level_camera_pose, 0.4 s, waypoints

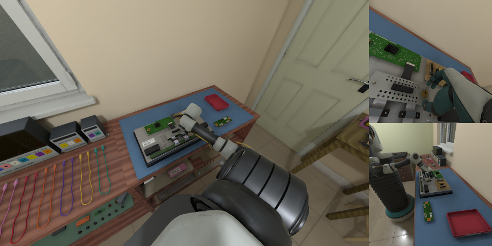R 4 604 564, -1 100 -1, -24 1 97, 37, tips 15 21 124, 24 73 125, 6 73 125, -10 40 66, -22 39 59. Base. Head -46 46. Camera 713, 0 72 69, 100 0 0
R501651391499600499476501597037t500500500i500500500m500500500r500500500l500500500 B500500500 E500500

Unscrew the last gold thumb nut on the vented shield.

R500652391500600499542501591038t500501500r500500499
